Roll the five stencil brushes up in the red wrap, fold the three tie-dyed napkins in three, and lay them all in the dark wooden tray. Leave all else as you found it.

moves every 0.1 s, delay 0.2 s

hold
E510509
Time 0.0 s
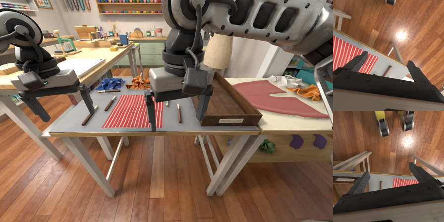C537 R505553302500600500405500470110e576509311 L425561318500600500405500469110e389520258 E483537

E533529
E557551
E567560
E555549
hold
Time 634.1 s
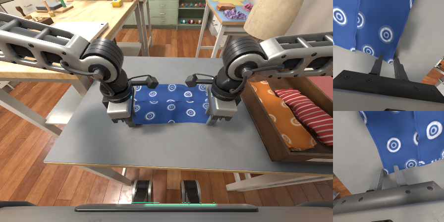C553 R535588304500600504510496599031e604522287 L470588302500600505511505401031e402511290 E500553

R500503500 L501502500500500500500
hold
R500500500
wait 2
R500501500 L500501500
R500502500 L500502500
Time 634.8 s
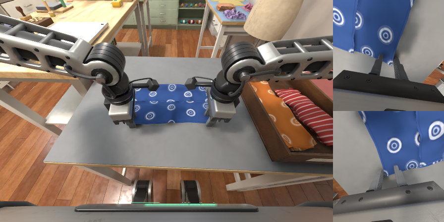C553 R535589304500600505509495599031e604522287 L470589302500600505510505401031e402511290 E500553

R500503500
R500503500500500500493 L500501500500500500493
hold
hold
R500502503 L500501501
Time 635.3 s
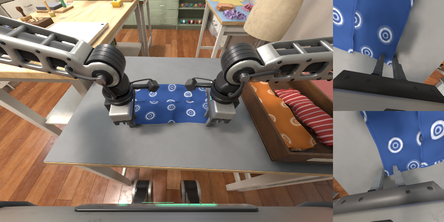C553 R535590304500600505509495599024e604523287 L470590302500600505510505401024e402511291 E500553

R500502503501500500494 L500502501500500500493
hold
R500502502500500500497
hold
R500502501501500500494 L500502501500500500494
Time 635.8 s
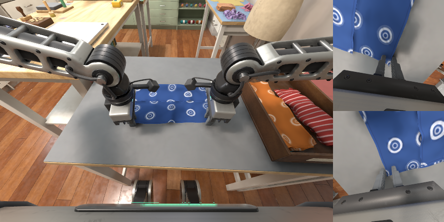C553 R535590304500600504509496600016e604523287 L470590302500600505510505401017e402512291 E500553

hold
hold
R500503501
R500503501500500500494 L500502501500500500495
R500503501500500500494 L500502501500500500495
R501503502
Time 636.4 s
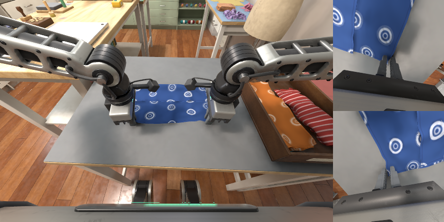C553 R535590304500600505509495599004e604523287 L470590302500600506510506401007e402511291 E500553

L500503500
L500502500500500500495
hold
L500503500
hold
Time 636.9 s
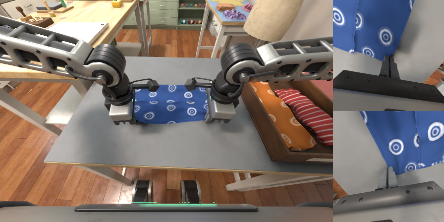C553 R535590304500600505509495599003e604523287 L470590302500600506510506401002e402511291 E500553

hold
L500502500
hold
L500503500
hold
hold
hold
hold
hold
L500502500
hold
L500503500
hold
hold
hold
hold
hold
hold
hold
hold
L500502500
hold
L500503500
hold
hold
hold
hold
hold
hold
hold
hold
hold
hold
L500502500
hold
L500503500
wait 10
R501497502498500500500 L500496501498501500500
R501491504497500500500 L500489502496501500500
R500486505497500500500 L500485505496501500500
R500485506496499500500 L500485507497501500500
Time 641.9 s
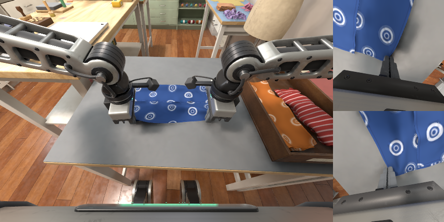C553 R535588305500600503509497600002e604522287 L470587303500600503509503400002e402511290 E500553

R500486509496499500500 L500486510497501500500
R500487511497499500500 L500487512496501500500
R500488513497499500500 L501487514496501500500
R501490515496499500500 L500489515496501501500
R501491517496499500500 L500491517497501501500
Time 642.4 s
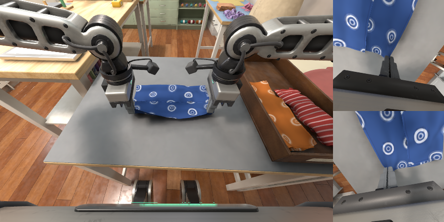C553 R535580310500600496507504600002e602519288 L470579308500600496507496400002e403509290 E500553

R500492518497499500500 L501492518497500500500
R500494519497499500500 L500494519497500500500
R501496519497499500500 L500496520497501500500
R501497520497500500500 L500497521496501500500
R501498520497500500500 L500498521496501500500
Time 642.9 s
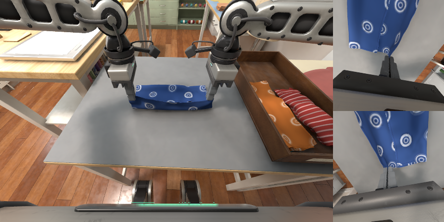C553 R535576320500599489505511599002e598519291 L470575319500599490506490401002e407509293 E500553

R500501520497499501500 L501500521497501500500e512501507
R500503519497499501500 L500503520497501500500
R501504519497499500500 L500504520497501500500
R501505518497499500500 L500505519497501500500
R501506517496499500500 L500507517497501500500
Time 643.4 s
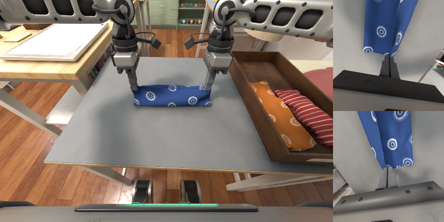C553 R535577331499598483504517598002e592520295 L470576330499598482504482402002e413512297 E500553

R501508515497499500500 L500509516497501500500
R500509513497499500500 L500510514497501500500
R500510512497500500500 L501510512497501500500
R500511510497500500500 L500511510496501500500
R500512508497499500500 L500512508496501500500
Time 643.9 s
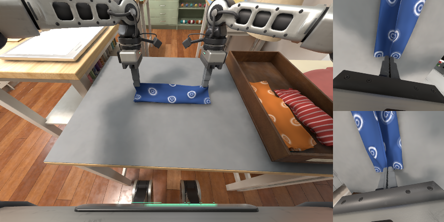C553 R536581339499597476502524597002e585524299 L470580339499597476502476403002e420517301 E500553

R500512505497499500500 L500513505497501500500
R500511503497499500500 L500512503497500500500
R500507501 L500508502498500500500
hold
R501500500
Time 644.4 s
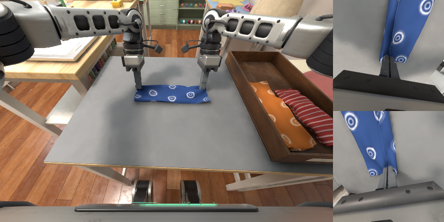C553 R535587342500595470501530595002e580527301 L470586341499595470501470405002e425522303 E500553

hold
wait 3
R500500502
R500500504500500501500 L500500501
R500500505 L500500502
R500500506
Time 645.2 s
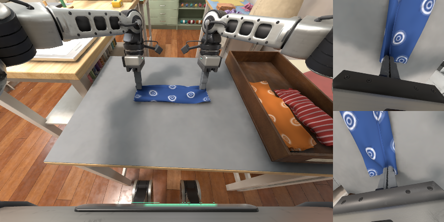C553 R536587342500596471501529596002e580528302 L470586342499596470501470404002e425522303 E500553

R500500506 L500500501
R500499505 L500500502
R501500504 L500501502
R500500503500500500505 L500501501501500500510
R500500501501500500500 L500500500501500500505
